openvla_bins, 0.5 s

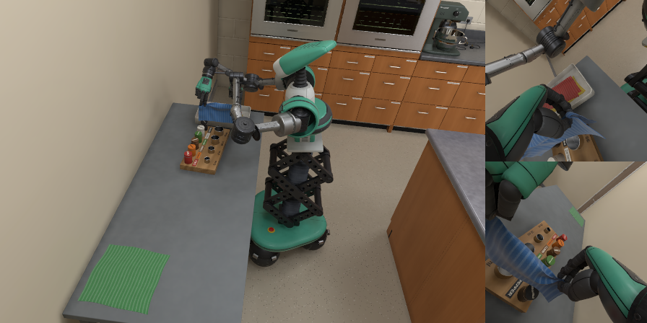R -212 -317 1957, -24 81 53, -9 53 -84, 1, tips 15 34 125, 24 51 126, 5 50 126, -10 43 56, -22 42 51. L -29 -303 1947, -12 84 53, -9 53 -85, 0, tips 14 -42 122, 24 -55 125, 6 -55 124, -10 -43 56, -22 -42 51. Base. Camera 1190, 7 -78 -62

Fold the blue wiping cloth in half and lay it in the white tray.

128 119 157 115 127 128 0 128 128 128 128 128 128 128 127 128 128 128 128 128 128 128 128 120 159 116 127 128 0 128 128 128 128 128 128 128 128 128 128 128 128 128 128 128 128 128 128
